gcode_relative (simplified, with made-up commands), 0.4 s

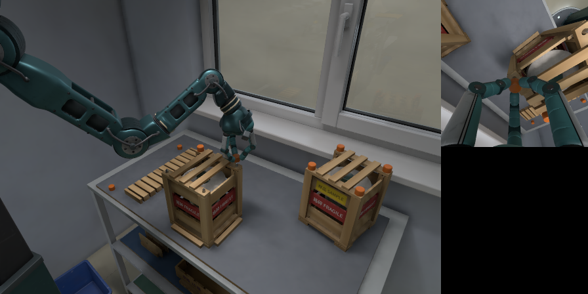R 419 -382 273, 1 0 -100, -12 99 0, 19, tips 0 -16 152, 16 9 152, -16 9 152. Base. Camera -281 -651 775, 77 36 -53, 40 -92 -4

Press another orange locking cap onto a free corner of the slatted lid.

G91 G1 X0.1 Y-1.4 Z-9.4 A-0.2 B1.1 C-0.6 S3.6
